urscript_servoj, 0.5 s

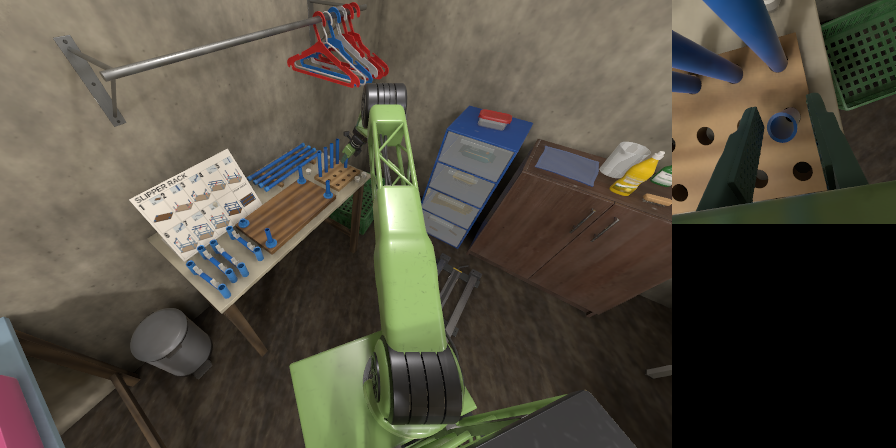R joints 19 69 63 39 36 -81, 1132 -268 62, 39 25 -89, 54 -84 0, 38. Torso joints 711. Base. Camera 15 169 890, 62 -22 -75, -33 -95 0
servoj([0.3247, 1.2071, 1.1069, 0.6748, 0.6216, -1.4172])
rq_move(161)
set_torso([0.711])
set_base([0.000, 0.000, 0.0000])

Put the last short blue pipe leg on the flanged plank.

servoj([0.3266, 1.2165, 1.1024, 0.6920, 0.6224, -1.4324])
rq_move(254)
set_base([0.000, 0.000, 0.0001])
